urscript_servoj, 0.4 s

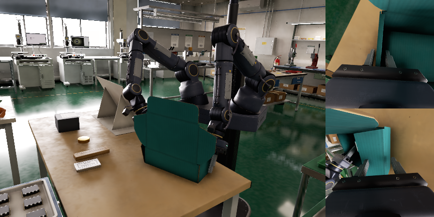R joints 22 50 18 97 3 36 -12, 487 -126 890, 1 58 -81, -1 -81 -58, 66. L joints -34 65 -33 115 -4 -18 23, 495 126 823, 49 0 -87, -1 -100 0, 30. Torso joints 579. Base. Camera 1269 408 1290, -81 -52 -28, -55 84 4
servoj([0.3888, 0.8783, 0.3155, 1.6947, 0.0476, 0.6335, -0.2058]) # right
rq_move(102) # right
servoj([-0.5871, 1.1415, -0.5736, 2.0060, -0.0785, -0.3221, 0.4051]) # left
rq_move(185) # left
set_torso([0.579])
set_base([0.000, 0.000, 0.0000])

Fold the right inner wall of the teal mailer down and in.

servoj([0.0292, 0.8846, 0.0664, 1.7232, -0.0671, 0.5084, 0.0788]) # right
rq_move(106) # right
servoj([-0.5861, 1.1544, -0.5746, 2.0049, -0.0729, -0.3384, 0.4070]) # left
set_base([0.000, 0.000, -0.0004])
